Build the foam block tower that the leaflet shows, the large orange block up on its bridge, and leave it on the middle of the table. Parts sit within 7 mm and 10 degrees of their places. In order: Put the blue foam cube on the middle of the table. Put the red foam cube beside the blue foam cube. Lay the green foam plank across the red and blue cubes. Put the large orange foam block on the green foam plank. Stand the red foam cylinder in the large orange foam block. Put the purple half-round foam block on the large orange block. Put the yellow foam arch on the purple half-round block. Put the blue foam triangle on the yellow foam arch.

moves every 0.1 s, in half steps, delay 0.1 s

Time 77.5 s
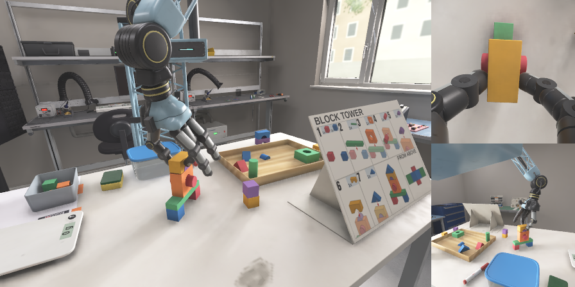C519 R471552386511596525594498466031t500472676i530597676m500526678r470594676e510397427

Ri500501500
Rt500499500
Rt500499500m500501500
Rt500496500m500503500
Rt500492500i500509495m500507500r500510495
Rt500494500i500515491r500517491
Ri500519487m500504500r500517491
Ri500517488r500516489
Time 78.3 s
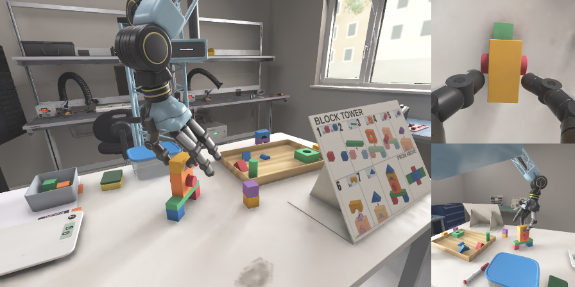C519 R471552386511596525594498466045t500465676i530605671m500533678r470603672e510397427

R500484500i500512491r500514489e504494507
R500458500i500507494r500511491e506474519
R509442516498498501500i500503497e511454536
R528450544496496501500i500502498e520446552
R547470571494494502500i500505496r500502499e531448568
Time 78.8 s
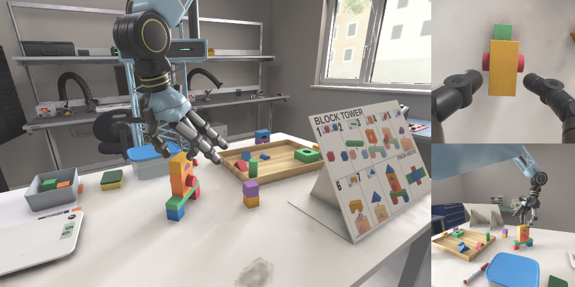C519 R472544388511596525594498467047t500464676i530621661m500534678r470623658e512389433

R563488590494492502500e538454578
R566498599492492502500i500503497e540460584
R568500600492492502500e539462586
R566498599492492502500e535464588
R566498599494492502500e533466588
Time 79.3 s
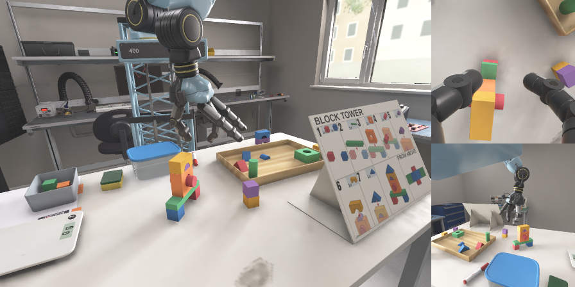C519 R486542408509598519596497472047t500464676i530625657m500534678r470625657e520380449

R566500599492492502500e530468591
R568500600492492502500e526470592
R569500602492492502500e523472595
R566498601494494502500e521474596
R566500599492494502500e517478597
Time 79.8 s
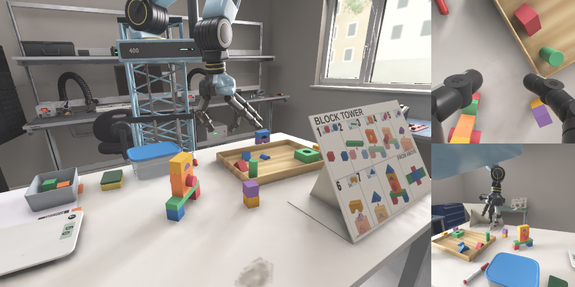C519 R505542435505599513598498479047t500464676i530625657m500534678r470625657e528371477

R566506599492492502500e517484597
R565518597492492502500e520498592
R562538592492492502500e529520583
R554562580492492502500e541548571
R545582566494492500500e553574563
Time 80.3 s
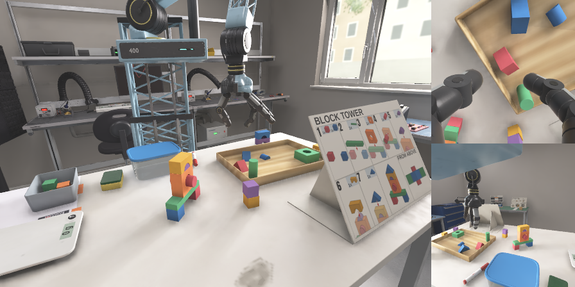C519 R521547459502600506599499485047t500464676i530625657m500534678r470625657e535373499

R534592550494492500500e555592558
R526592538494492502500e552596555
R519580530494494502500e540584550
R515560521496496499500
R508538512
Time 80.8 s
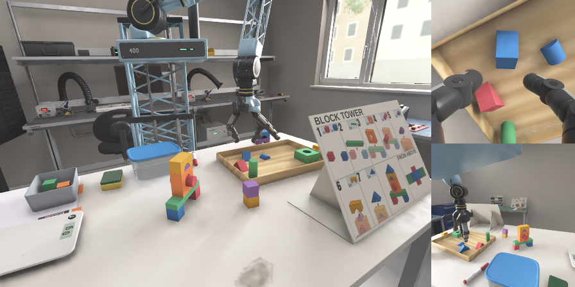C519 R529568469499600501600501491047t500464676i530625657m500534678r470625657e546394511

R502516506498498499500
hold
hold
R499500498
R499504498
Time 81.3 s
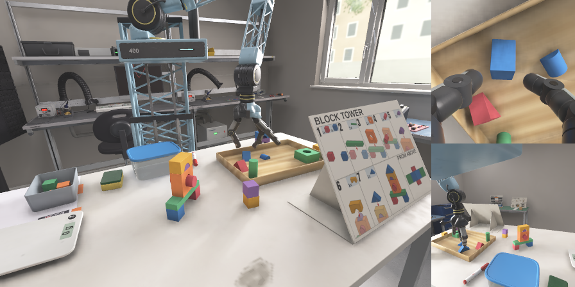C519 R530572471500600500600500493047t500464676i530625657m500534678r470625657e547397514

R499524498
R500546500
R500556500500502500500
R500546500t500502500m500498500
R500528500t500505500m500495500
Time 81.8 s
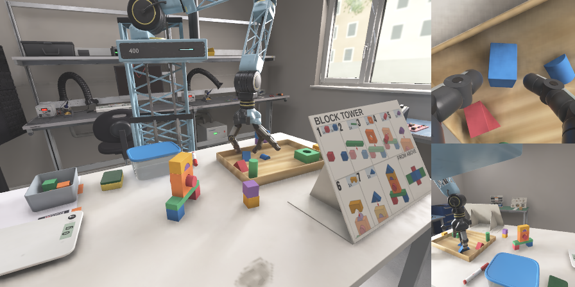C519 R530581470500600500600500492047t500464676i530625657m500534678r470625657e551407515

R500512500m500495500
Rt500505500m500495500
R498500501t500505500m500495500
Rt500505500m500495500
Rt500502500i500499501m500496499
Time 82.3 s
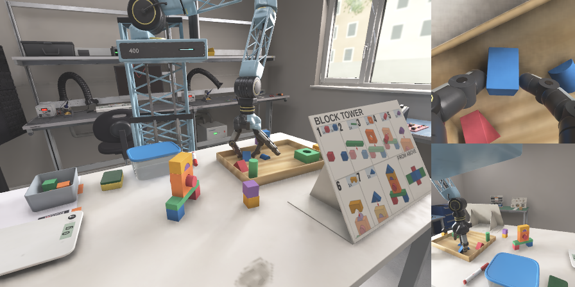C519 R530583470500600500600500492035t500470676i530625657m500528678r470625657e551409515

Rt500504499i500495505m500492498r500497503
Rt500507498i500493506m500488496r500493506
Ri500493506r500492506
R499486498t500508498i500492506m500488497r500492506
R496462495i500492506r500492506
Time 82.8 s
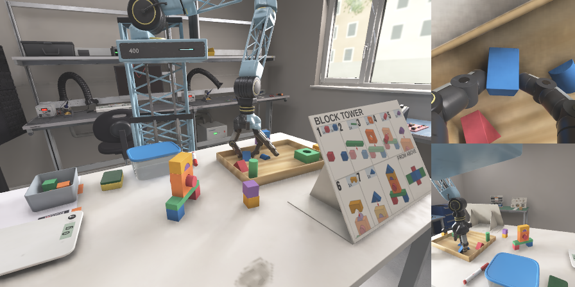C519 R530583471500600500600500492031t500471676i530618663m500525678r470617663e551409515

R489434485i500492506r500492505
R479412471500504500500i500492505r500492505
R470402457501506502500i500492505r500492505
R465402446502508501500i500493504r500492505
R461404441500508500500i500493504m500489496r500492505
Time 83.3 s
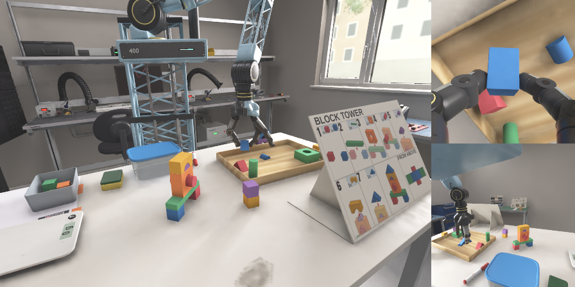C519 R526567466500600500599500490030t500472676i530607671m500525678r470607670e546392511

R459406439500508500500r500493504
R454410439501508502500
R452416433501508502500i500497501
R447430422501508502500
R441446417501508502500i500497501r500499500
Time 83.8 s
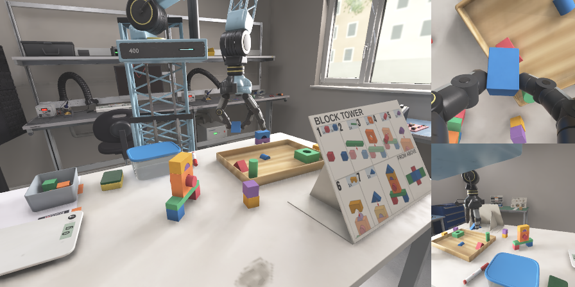C519 R515543450500600500599499483030t500472676i530599675m500525678r470598675e532369496

R437464410501508502500i500496501e475484439
R435480403498510501500e486502433
R432492401498508501500r500498501e490516426
R430500402500508500500e490522419
R433504403501508502500
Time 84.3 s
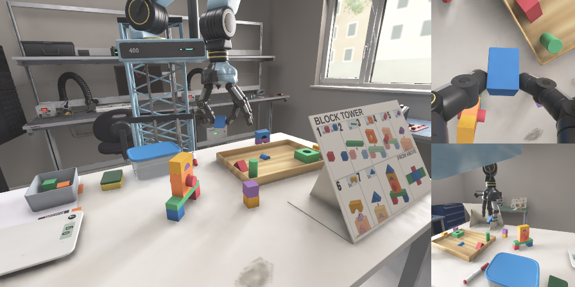C519 R498535426500600500597500476030t500472676i530594676m500525678r470596676e524366476

R432506401498510501500
R433508403498508501500e483532417
R431510404498508501500e481536418
R437512409500508500500e483538424
R444516419500508500500e480538429
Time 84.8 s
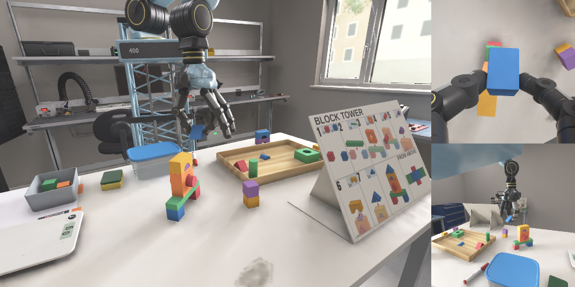C519 R483537404500600500595500469030t500472676i530594676m500525678r470595676e521373459

R455520436e484534442
R470522457498504501500e489530457
R485518477e494520473
R495510491e498510488
R498502499e499502496
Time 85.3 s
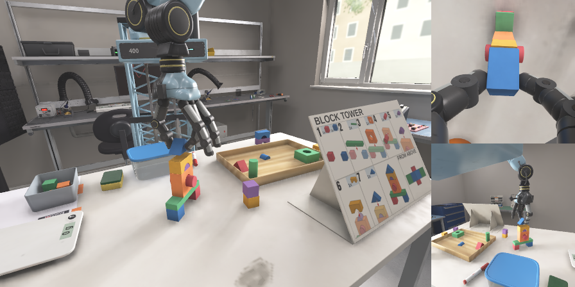C519 R473541390500600500594500465030t500472676i530594676m500525678r470595676e518381445

hold
hold
R500508500
R500514500500498500500
R501516502
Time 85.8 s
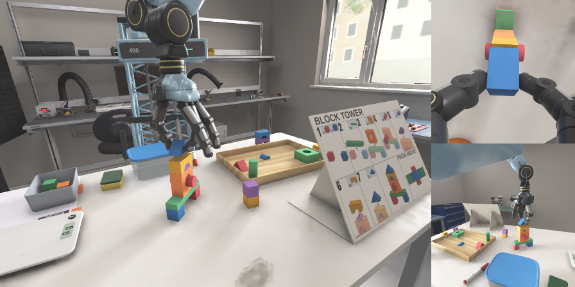C519 R472542389500600499594500465030t500472676i530594676m500525678r470595676e518381445

R502512501t500506498m500491497
R501508502t500502499m500497499
R500506500t500499500m500501500
hold
Rt500499500
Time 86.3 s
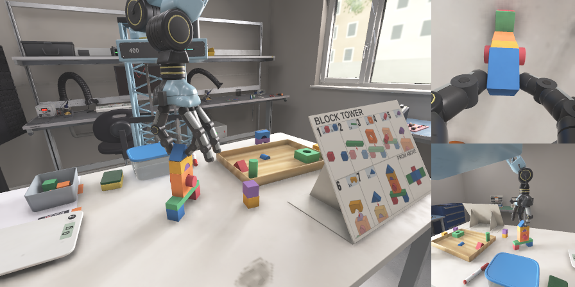C519 R473545390499600500594500466032t500471676i530594676m500526678r470595676e518383443

Rt500499500m500501500
Rt500497500i500502499m500503500r500502499
Rt500492500i500511495m500508500r500511494
Rt500494500i500520489m500506500r500517491
Rr500520488
Ri500515490r500516489
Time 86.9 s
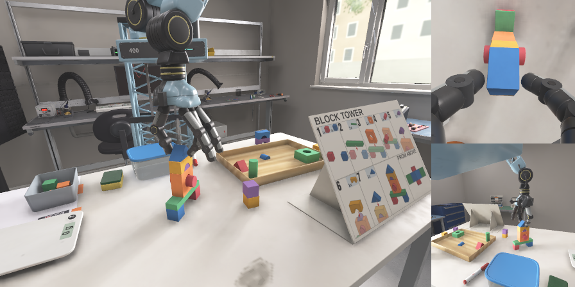C519 R473545389500600500594500466045t500465676i530604671m500533678r470605672e518383443

R500486500i500511492r500510492e505496511
R500462500i500509493r500508493
R499432502i500506495
R496406507i500504497e490434551
R490402522t500497500m500503500r500502498e490428562
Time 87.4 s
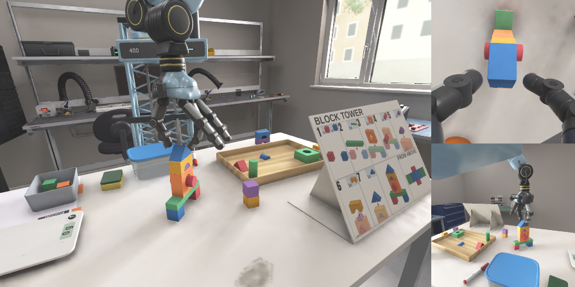C519 R473536390500600499594500466047t500464676i530623658m500534678r470623658e517375450

R485412546t500493500m500507500e487428567
R477440570t500491500m500510500
R471470582
R471492576t500495500e485466527
R479500561
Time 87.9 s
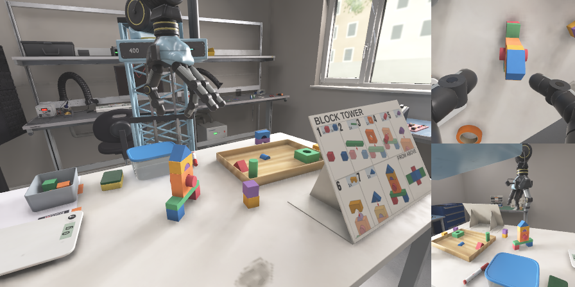C519 R469520402500600499594499466063t500456676i530625657m500543678r470625657e512361461

R489500539
R496500520
hold
R498502501
hold
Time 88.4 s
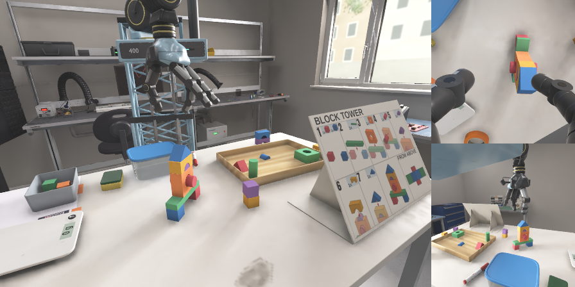C519 R466520411500600499594500466067t500454676i530625657m500544678r470625657e510357463

hold
hold
hold
hold
hold
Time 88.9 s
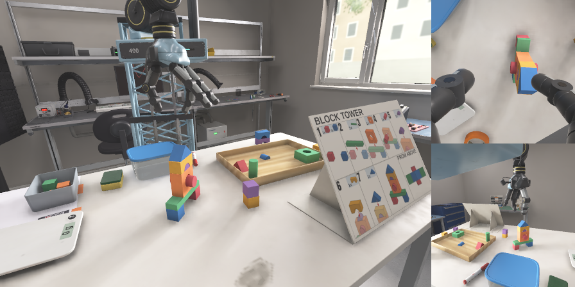C519 R465520411500600500594500466067t500454676i530625657m500544678r470625657e510358463

hold
hold
hold
hold
hold
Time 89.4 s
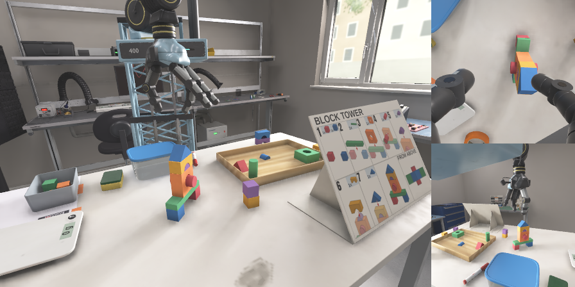C519 R466520411500600500594500466067t500454676i530625657m500544678r470625657e510358463

done
